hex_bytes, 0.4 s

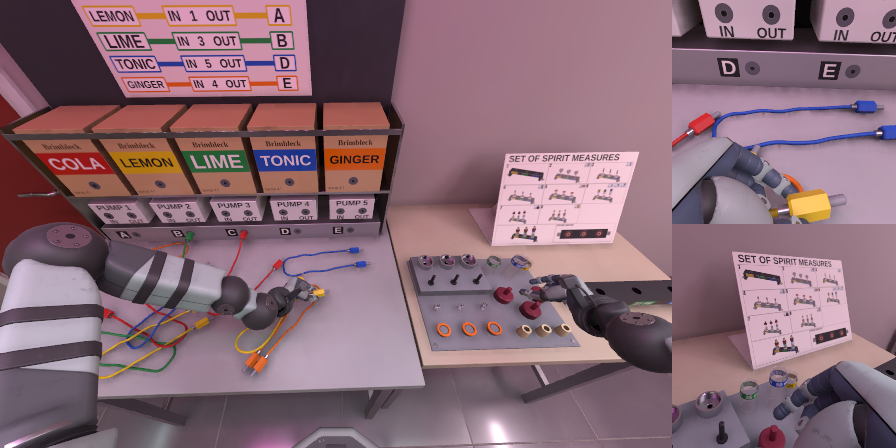R 410 461 272, -37 77 52, 82 1 57, 16, tips 12 19 104, 13 60 106, 5 37 62, -8 34 56. L -58 603 336, 71 69 13, 40 -24 -89, 4, tips 8 -27 104, 14 -51 105, 6 -36 56, -9 -34 51. Base. Head 0 45. Camera 648, 0 71 71, 100 0 0

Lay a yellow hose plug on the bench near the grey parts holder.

800800800800800800CCF800800800800800800800800800800800800A999085676EA8AB788FFF7F986D85E7E97938648017F27D88007F37E2800800800800800
